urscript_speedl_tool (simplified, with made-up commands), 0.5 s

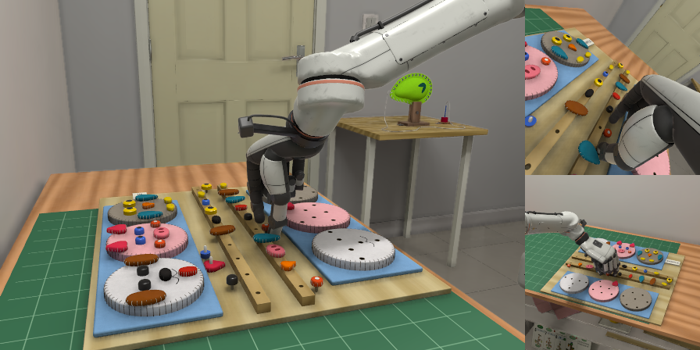R 11 284 735, -3 100 8, -38 -9 92, 24, tips 21 36 177, 21 100 179, 9 62 106, -14 57 93, -30 56 85. Base. Camera 321, 0 26 96, 100 -1 0

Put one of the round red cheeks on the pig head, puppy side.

speedl(in_tool([0.000, 0.000, 0.000, 0.00, 0.00, 0.00]), a=5)
rq_move(230)
set_thumb([0.000, 0.017, 0.000])
set_index([0.001, -0.018, 0.000])
set_middle([0.000, 0.000, 0.000])
set_ring([0.000, 0.000, 0.000])
set_little([0.000, 0.000, 0.000])
set_base([0.000, 0.000, 0.000])
